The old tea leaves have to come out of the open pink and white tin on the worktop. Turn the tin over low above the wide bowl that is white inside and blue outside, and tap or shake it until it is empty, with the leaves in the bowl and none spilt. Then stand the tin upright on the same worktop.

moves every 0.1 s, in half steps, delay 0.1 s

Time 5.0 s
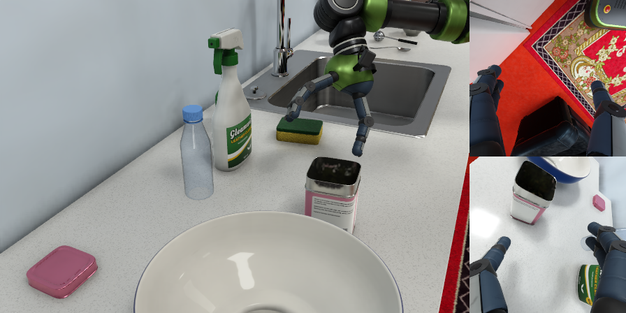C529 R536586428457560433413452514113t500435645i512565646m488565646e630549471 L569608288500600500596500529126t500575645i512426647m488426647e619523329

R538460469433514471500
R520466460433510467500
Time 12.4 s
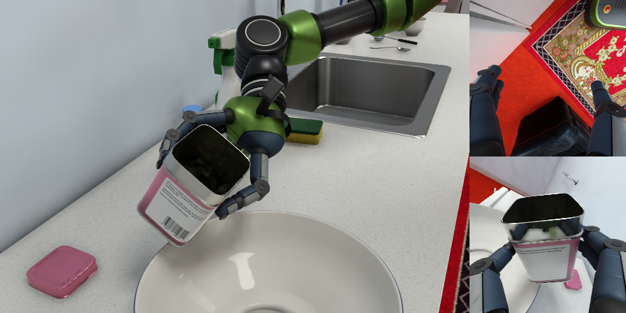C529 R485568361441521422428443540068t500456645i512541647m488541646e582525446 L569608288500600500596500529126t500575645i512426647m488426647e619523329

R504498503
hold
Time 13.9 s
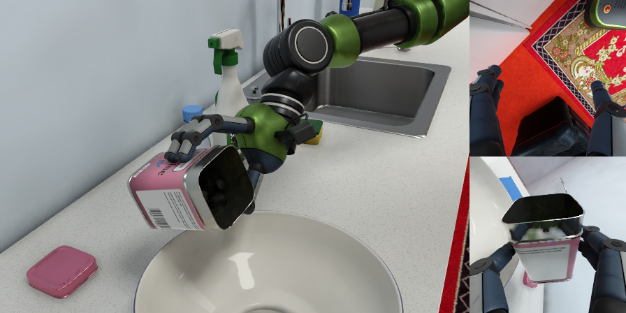C529 R485570361431514429470405511068t500456645i512541647m488541646e593532445 L569608288500600500596500529126t500575645i512426647m488426647e619523329

R510504497538500557500
R514502493537500558500
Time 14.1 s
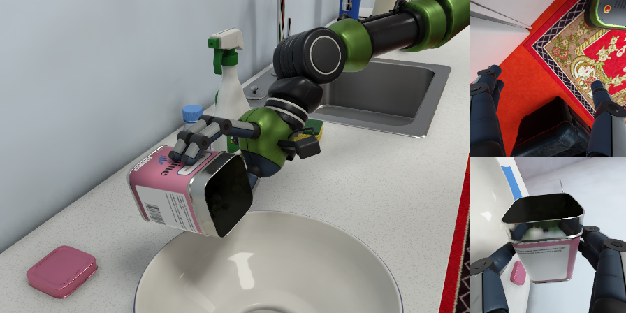C529 R486570361429510430485401501068t500456645i512541646m488541646e596534445 L569608288500600500596500529126t500575645i512426647m488426647e619523329

R518502491537502558500
R523500488537502555500
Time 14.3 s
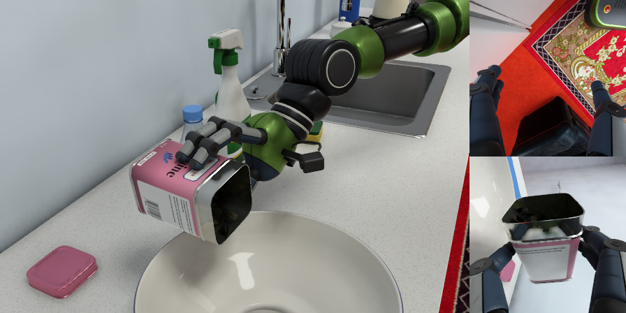C529 R486571361428506431501401490068t500456645i512541646m488541646e598535444 L569608288500600500596500529126t500575645i512426647m488426647e619523329

R527500486537502555500
R530500484537500555500
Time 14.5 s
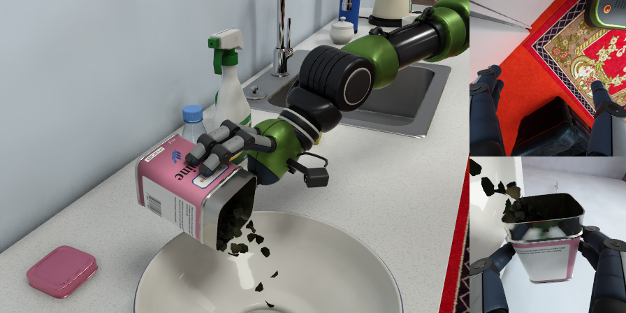C529 R488571360427502432516403480068t500456645i512541646m488541646e601536444 L569608288500600500596500529126t500575645i512426647m488426647e619523329

R531502482538500557500
R533500481538500557500
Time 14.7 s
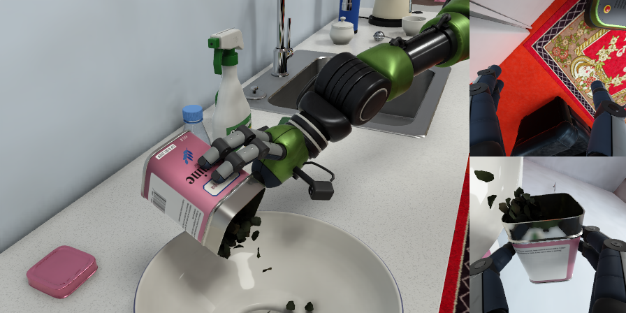C529 R490571359427499432529409470068t500456645i512541646m488541646e603537443 L569608288500600500596500529126t500575645i512426647m488426647e619523329

R534500478538500557500
R535500480538500557500
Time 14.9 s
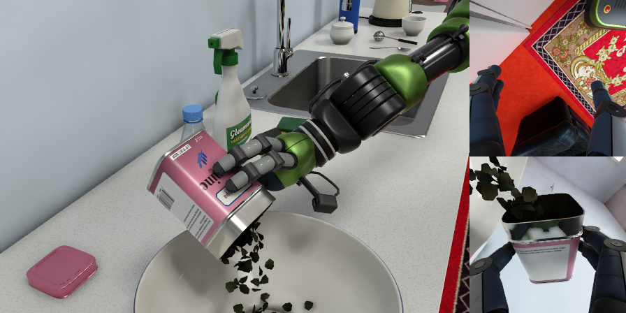C529 R492571357427495432543419461068t500456645i512541646m488541646e604537442 L569608288500600500596500529126t500575645i512426647m488426647e619523329

R533500481538498557500
R533498481537498558500
